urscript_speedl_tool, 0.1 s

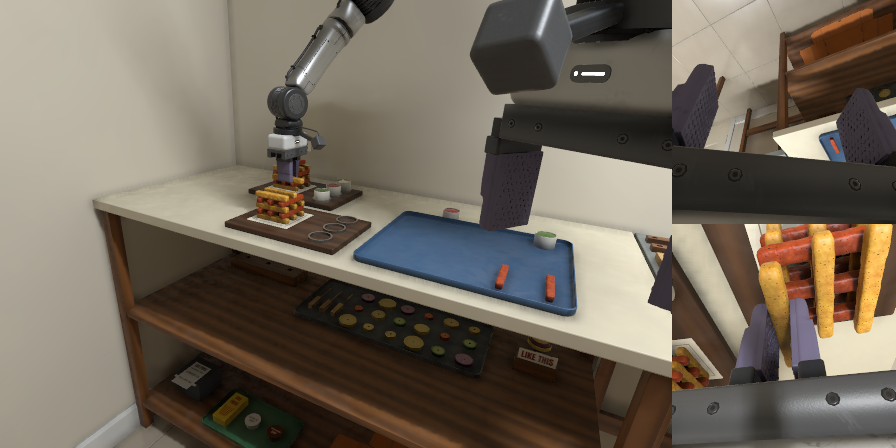R -111 230 951, 0 100 0, -48 0 -88, 13. L 143 80 208, 0 100 0, -44 0 90, 94. Base. Camera 346, 1 35 94, 100 -4 0

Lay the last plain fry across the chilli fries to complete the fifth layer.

speedl(in_tool([0.006, 0.000, 0.110, 0.00, 0.00, 0.00]), a=5) # right
rq_move(227) # right
speedl(in_tool([0.000, 0.000, 0.000, 0.00, 0.00, 0.00]), a=5) # left
rq_move(0) # left
set_base([0.000, 0.000, 0.00])
